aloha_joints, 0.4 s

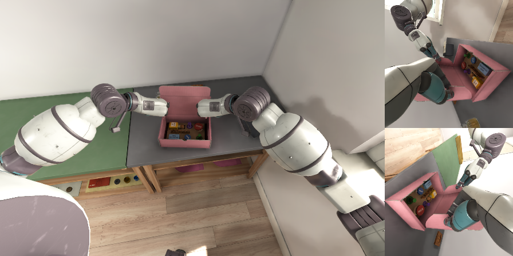R joints 46 30 -51 116 49 -56 -58, 621 79 189, 70 17 -70, -24 97 -1, 0, tips 23 49 153, 25 68 154, 9 56 79. L joints 10 55 -11 127 56 -48 -59, 578 277 187, 71 13 -70, -17 99 1, 0, tips 23 -48 153, 25 -66 155, 9 -56 79. Torso joints 559. Base. Camera 114 18 711, 59 15 -79, 25 -97 0
[0.173, 0.968, -0.187, 2.223, 0.977, -0.830, -1.037, 0.00, 0.023, -0.048, 0.153, 0.025, -0.066, 0.155, 0.009, -0.056, 0.079, 0.805, 0.519, -0.890, 2.019, 0.847, -0.969, -1.012, 0.00, 0.023, 0.049, 0.153, 0.025, 0.068, 0.154, 0.009, 0.056, 0.079, 0.559, 0.000, 0.000, 0.000]

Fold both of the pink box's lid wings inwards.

[-0.110, 0.929, -0.120, 2.270, 0.792, -0.567, -1.192, 0.00, 0.023, -0.062, 0.148, 0.027, -0.051, 0.150, 0.009, -0.056, 0.079, 0.634, 0.608, -0.917, 2.099, 0.685, -0.734, -1.141, 0.00, 0.022, 0.063, 0.148, 0.028, 0.054, 0.149, 0.009, 0.056, 0.078, 0.559, 0.000, 0.000, 0.000]
